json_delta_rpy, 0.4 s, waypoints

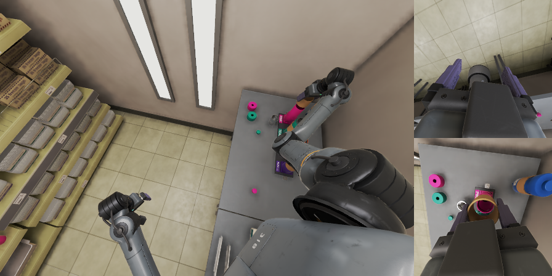R 196 -800 1039, 21 -20 -96, -68 -73 0, 61. L 432 167 930, 0 0 -100, 0 -100 0, 94. Base. Head -46 65. Camera 202 -43 1698, 29 -30 -91, -72 -70 0

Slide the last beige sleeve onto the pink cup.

{"right": {"position": {"x": -5.7, "y": 0.1, "z": -6.0}, "rotation": {"roll": -0.3, "pitch": -0.2, "yaw": 0.0}, "grip": 0.57}, "left": {"position": {"x": 0.0, "y": -0.5, "z": 0.7}}, "base": {"forward": 0.2, "left": 0.0, "turn_left": 0.0}, "head": {"pan": 0.1, "tilt": -0.1}}
